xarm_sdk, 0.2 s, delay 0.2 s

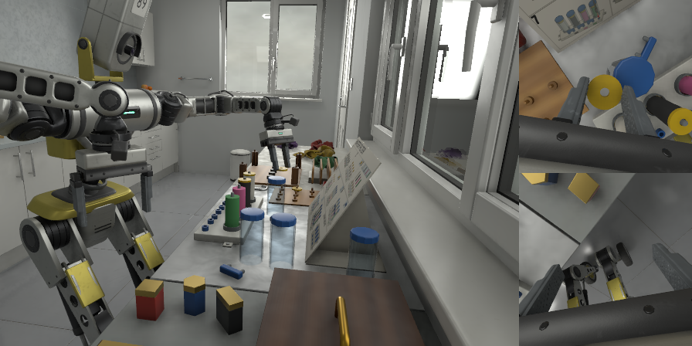R 361 -240 181, 0 0 -100, -30 -95 0, 110. L 402 399 161, 31 -14 -94, -41 -91 0, 40. Base. Camera 895 -660 420, -46 85 -24, 87 49 3
right.set_servo_cartesian([360.6, -239.6, 181.1, -179.9, 0.2, -17.3])
right.set_gripper_position(850)
left.set_servo_cartesian([402.3, 399.3, 160.7, -179.8, -19.9, -24.4])
left.set_gripper_position(313)
base.move(0.0, 0.0, 0.0)

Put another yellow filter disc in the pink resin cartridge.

right.set_servo_cartesian([360.7, -239.6, 181.1, -179.9, 0.2, -17.3])
left.set_servo_cartesian([378.3, 307.2, 171.0, -180.2, -19.9, -42.3])
left.set_gripper_position(236)
base.move(-0.1, 0.0, 0.0)
